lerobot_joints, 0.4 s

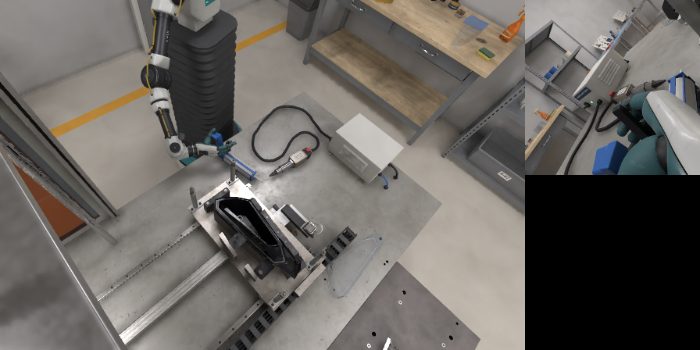R joints 11 43 42 140 -81 -26, 399 -380 131, 10 99 -3, 99 -10 0, 95, tips 15 -14 122, 21 109 123, 4 82 125, -13 81 122, -27 95 107. Torso joints 465. Base. Camera 865 -1038 1182, -18 48 -86, 85 51 11
{"j1.pos": 10.8, "j2.pos": 43.1, "j3.pos": 41.8, "j4.pos": 139.5, "j5.pos": -81.3, "j6.pos": -25.6, "grip.pos": 98, "thumb_x.pos": 14.9, "thumb_y.pos": -13.9, "thumb_z.pos": 121.9, "index_x.pos": 21.1, "index_y.pos": 108.7, "index_z.pos": 122.7, "middle_x.pos": 3.7, "middle_y.pos": 82.4, "middle_z.pos": 125.3, "ring_x.pos": -12.7, "ring_y.pos": 81.1, "ring_z.pos": 121.6, "little_x.pos": -27.1, "little_y.pos": 94.6, "little_z.pos": 107.1, "t1.pos": 464.7, "forward.pos": 0.0, "left.pos": 0.0, "turn_left.pos": 0.0}

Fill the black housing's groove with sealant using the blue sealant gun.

{"j1.pos": 10.6, "j2.pos": 43.1, "j3.pos": 42.0, "j4.pos": 139.6, "j5.pos": -81.1, "j6.pos": -25.4, "grip.pos": 47, "thumb_x.pos": 15.9, "thumb_y.pos": 22.1, "thumb_z.pos": 127.1, "index_x.pos": 20.1, "index_y.pos": 87.9, "index_z.pos": 128.4, "middle_x.pos": 4.1, "middle_y.pos": 78.3, "middle_z.pos": 124.3, "ring_x.pos": -12.7, "ring_y.pos": 91.5, "ring_z.pos": 121.7, "little_x.pos": -27.9, "little_y.pos": 92.1, "little_z.pos": 108.0, "t1.pos": 464.7, "forward.pos": 0.0, "left.pos": -0.1, "turn_left.pos": 0.0}
